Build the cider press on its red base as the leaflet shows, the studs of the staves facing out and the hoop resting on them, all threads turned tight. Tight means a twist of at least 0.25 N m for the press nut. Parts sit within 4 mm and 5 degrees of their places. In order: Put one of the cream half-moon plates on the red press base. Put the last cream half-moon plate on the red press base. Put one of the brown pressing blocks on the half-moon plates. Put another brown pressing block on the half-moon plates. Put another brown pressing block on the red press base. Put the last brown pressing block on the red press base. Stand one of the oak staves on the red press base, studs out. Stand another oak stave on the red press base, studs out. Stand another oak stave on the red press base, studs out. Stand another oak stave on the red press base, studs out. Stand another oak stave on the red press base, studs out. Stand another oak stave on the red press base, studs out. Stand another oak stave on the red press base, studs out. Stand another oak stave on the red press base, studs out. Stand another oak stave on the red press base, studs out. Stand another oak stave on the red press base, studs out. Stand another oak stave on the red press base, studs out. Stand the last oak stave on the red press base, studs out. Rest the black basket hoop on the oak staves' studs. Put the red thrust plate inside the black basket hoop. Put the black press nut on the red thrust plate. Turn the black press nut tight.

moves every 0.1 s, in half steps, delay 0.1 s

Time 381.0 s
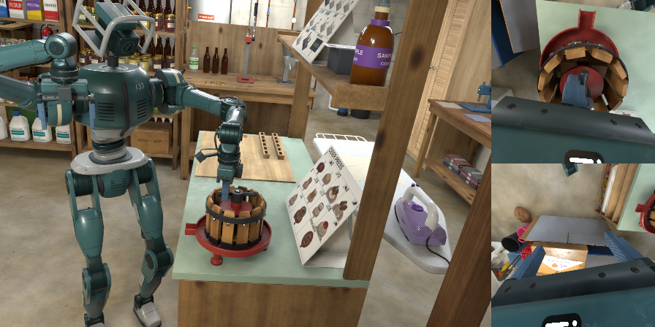C524 R387602510500600500594500535110e317571512 L498654520501600500510500599000e499606596

L494500511
L494500511
L494500511
L494500511
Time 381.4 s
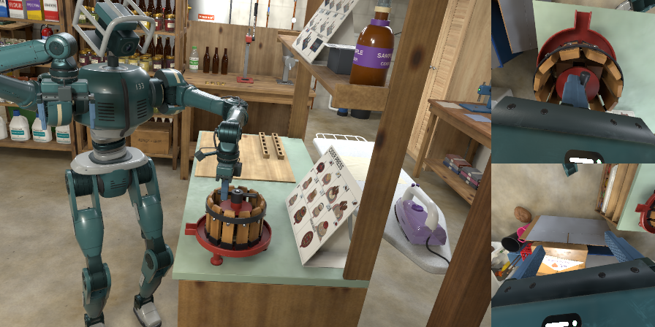C524 R388602510500600500594500535110e317571512 L497654522501600499510500599000e500606598

L493500512502500501500
L495500514
L495500514
L495500516
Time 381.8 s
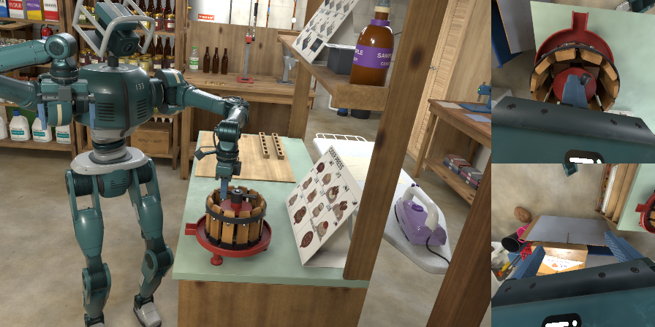C524 R388602510500600500594500535110e317571512 L497654524501600499511500599000e502606600

L496500519
L497500500502500501500
hold
hold
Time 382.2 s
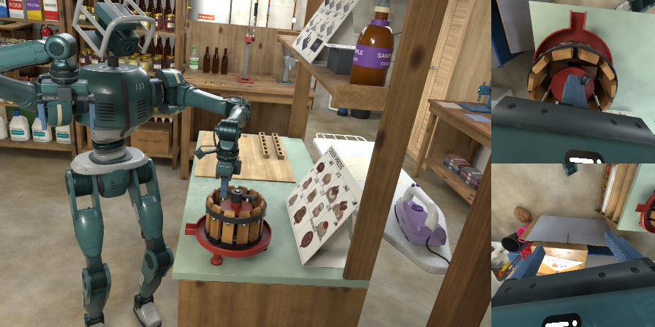C524 R388602510500600500594500535110e317571512 L497654525501600499511501599000e502606601

L500500500
hold
hold
L500498490
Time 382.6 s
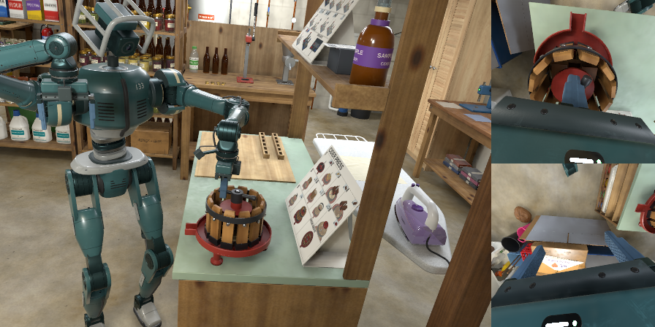C524 R387602510500600500594500535110e317571512 L496654525500600500511500599000e502606600

L499490482
L498464486
L496440499500500500523
L489430524
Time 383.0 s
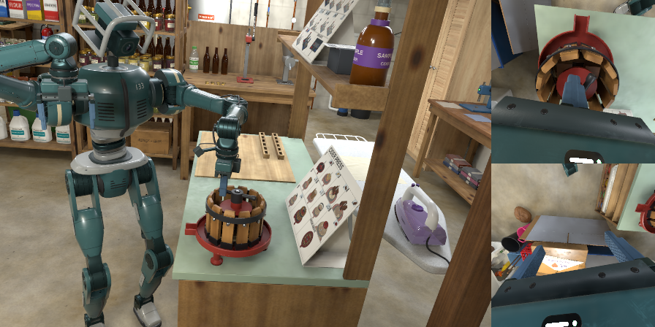C524 R387602510500600500594500535110e317571512 L496649522500600500510500599000e500604598

L477436550500500500540
L467442570500500500540
L461448578500500500540e531476558
L467458568502500501540e523472550
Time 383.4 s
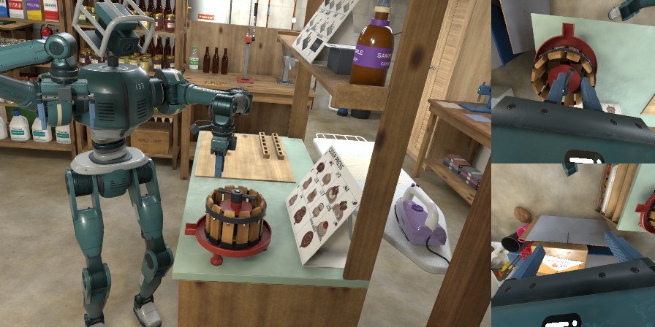C524 R387602510500600500594500535110e317571512 L491636533501600499510501599034e504599605

L476470549e514476535
L487486528e507486518
L496496509
hold
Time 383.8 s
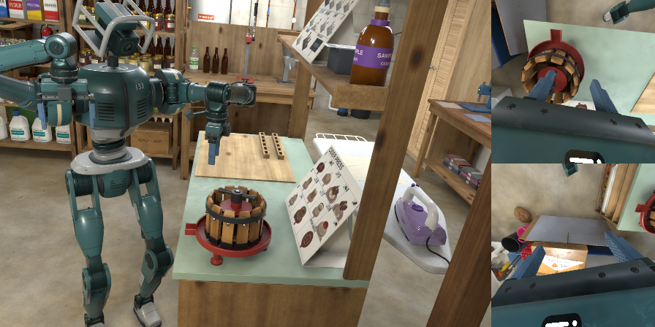C524 R387601510500600500594500535110e317571512 L486630542501600500510500599070e508594613

hold
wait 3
L498500499
hold
hold
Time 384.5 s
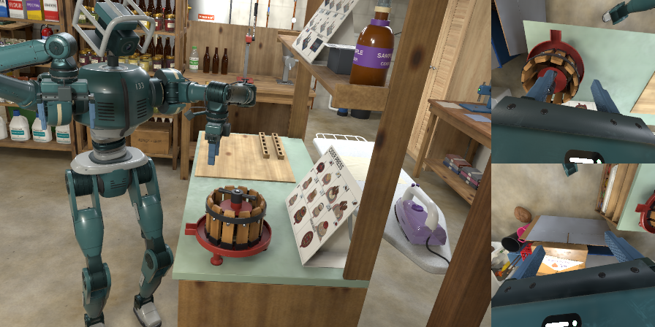C524 R387602510500600500594500535110e317571512 L486631542500600500510500599070e508594613

hold
hold
hold
hold
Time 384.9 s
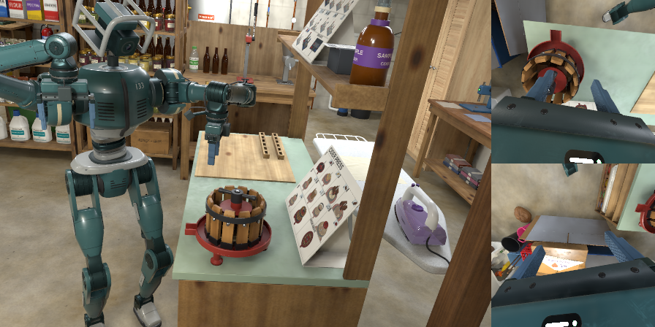C524 R387602510500600500594500535110e317571512 L486631542500600500510500599070e508594612

hold
hold
hold
hold
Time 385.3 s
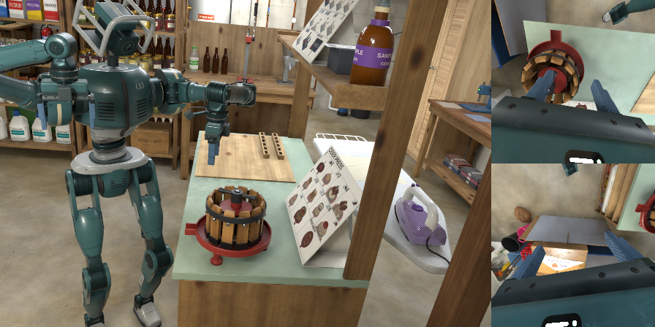C524 R387602510500600500594500535110e317571512 L486631542500600500510500599070e508594612

done
